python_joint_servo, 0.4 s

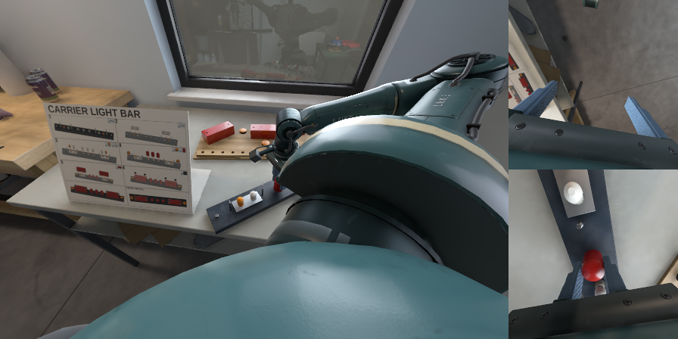R joints 59 107 -79 139 -99 71 -34, 236 -391 51, 0 0 -100, 92 -38 0, 32. L joints 124 42 -108 88 114 -97 44, 482 231 285, 0 0 -100, 0 100 0, 110. Torso joints 344. Base. Head -52 46. Camera 80 -63 473, 43 -55 -72, -78 -62 0
right.servo_j([1.038, 1.873, -1.387, 2.421, -1.723, 1.240, -0.588])
right.gripper.move(0.032)
left.servo_j([2.164, 0.735, -1.880, 1.539, 1.998, -1.689, 0.761])
left.gripper.move(0.110)
torso.move(0.344)
base.move(0.000, 0.000, 0.000)
head.move(-0.899, 0.800)

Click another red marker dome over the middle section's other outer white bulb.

right.servo_j([1.040, 1.875, -1.383, 2.423, -1.719, 1.243, -0.588])
right.gripper.move(0.043)
left.servo_j([2.163, 0.737, -1.881, 1.541, 1.997, -1.687, 0.761])
